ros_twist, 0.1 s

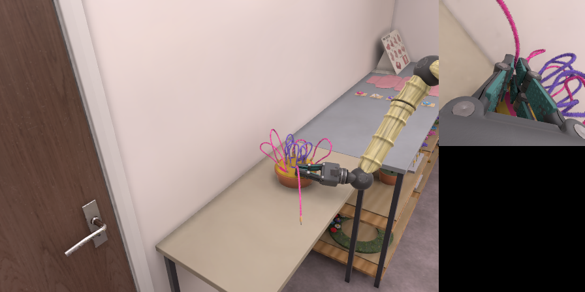R 757 -190 104, 92 39 8, 29 -80 53, 7. Base. Camera 282 865 847, 56 -68 -48, -79 -61 -8

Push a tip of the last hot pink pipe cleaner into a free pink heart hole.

twist: {linear: {x: 0.008, y: -0.021, z: -0.037}, angular: {x: -0.03, y: 0.09, z: -0.04}}
gripper: {position: 0.003}
cmd_vel: {linear: {x: 0.000, y: 0.000}, angular: {z: 0.00}}
